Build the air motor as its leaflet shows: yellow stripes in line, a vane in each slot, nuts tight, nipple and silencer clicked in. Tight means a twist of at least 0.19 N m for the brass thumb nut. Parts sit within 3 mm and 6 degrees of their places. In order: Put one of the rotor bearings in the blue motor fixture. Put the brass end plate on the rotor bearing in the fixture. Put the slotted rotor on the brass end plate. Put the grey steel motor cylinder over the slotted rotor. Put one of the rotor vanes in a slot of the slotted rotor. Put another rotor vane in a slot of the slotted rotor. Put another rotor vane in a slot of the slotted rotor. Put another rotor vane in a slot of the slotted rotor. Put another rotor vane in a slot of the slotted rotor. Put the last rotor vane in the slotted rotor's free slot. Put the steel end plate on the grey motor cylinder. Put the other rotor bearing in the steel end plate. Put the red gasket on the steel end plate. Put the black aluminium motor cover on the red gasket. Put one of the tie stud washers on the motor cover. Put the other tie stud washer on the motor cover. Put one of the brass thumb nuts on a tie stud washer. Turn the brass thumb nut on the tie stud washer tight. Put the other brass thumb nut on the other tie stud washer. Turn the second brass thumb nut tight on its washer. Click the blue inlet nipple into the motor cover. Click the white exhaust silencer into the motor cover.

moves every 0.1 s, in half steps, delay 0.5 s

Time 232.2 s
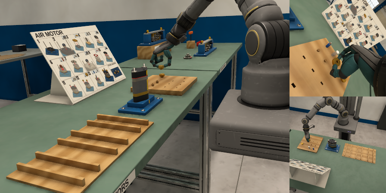C517 R514552535500600501400500501011t515522591i514554592m506537553e571472474

R449446356499362498500
R448456357499362498500
R448470357499362498500
R449484358499364498500
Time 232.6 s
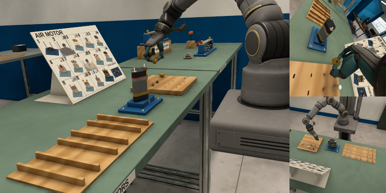C517 R506542513500600501426500433011t515522591i514554592m506537553e567472472

R452494366499372498500
R461508392499398498500
R472520423499428498500
R486520458499458498500
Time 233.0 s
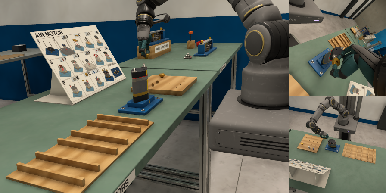C517 R498535489500600501493501400011t515522591i514554592m506537553e558473469

R493512480
hold
hold
hold
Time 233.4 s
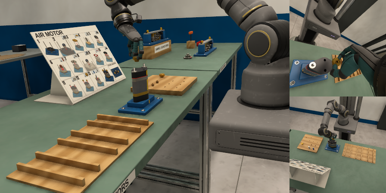C517 R491535471500600501552500415011t515522591i514554592m506537553e547476465

hold
hold
hold
R498502501
